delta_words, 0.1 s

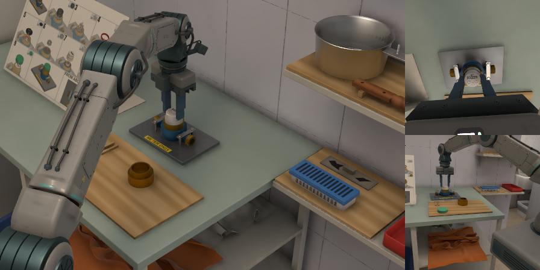R -56 901 1409, 0 100 0, 71 -1 -71, 37. Base. Camera 1786, 1 57 82, 100 -2 0

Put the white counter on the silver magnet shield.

R right 0 open 38 B500500500
